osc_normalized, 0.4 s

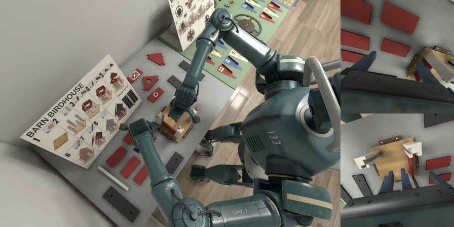R 399 -40 112, -1 0 -100, 41 91 0, 20. L 506 93 73, -9 -7 -99, -32 -94 9, 110. Base. Camera 443 249 819, -1 -38 -92, -97 -21 10

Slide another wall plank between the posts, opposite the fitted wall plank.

[0.000, 0.000, 0.000, 0.000, 0.000, 0.000, 0.64, 0.025, -0.004, -0.024, 0.083, -0.123, -0.162, -0.99, 0.000, 0.000, 0.000]
